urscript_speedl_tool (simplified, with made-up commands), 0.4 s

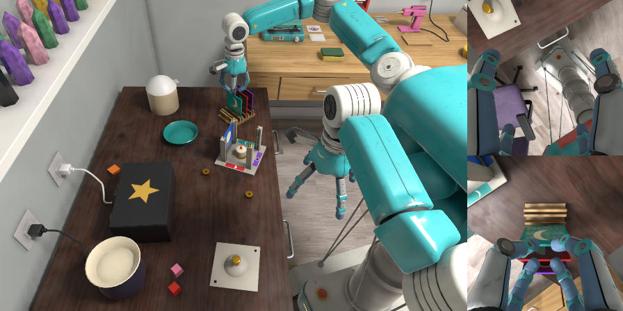R 8 642 908, 0 100 0, 7 0 100, 23, tips 0 -19 123, 19 0 123, 0 18 123, -19 0 123. L 192 530 405, 0 100 0, -29 0 96, 126, tips 0 73 123, 73 0 123, 0 -73 123, -73 0 123. Camera 775, 1 73 68, 100 -1 0

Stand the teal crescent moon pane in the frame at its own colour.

right: speedl(in_tool([0.001, -0.001, 0.014, 0.00, 0.00, 0.00]), a=5)
right: rq_move(208)
right: set_thumb([0.000, 0.000, 0.000])
right: set_index([0.000, 0.000, 0.000])
right: set_middle([0.000, 0.000, 0.000])
right: set_ring([0.000, 0.000, 0.000])
left: speedl(in_tool([0.000, 0.000, 0.000, 0.00, 0.00, 0.00]), a=5)
left: rq_move(0)
left: set_thumb([0.000, 0.000, 0.000])
left: set_index([0.000, 0.000, 0.000])
left: set_middle([0.000, 0.000, 0.000])
left: set_ring([0.000, 0.000, 0.000])
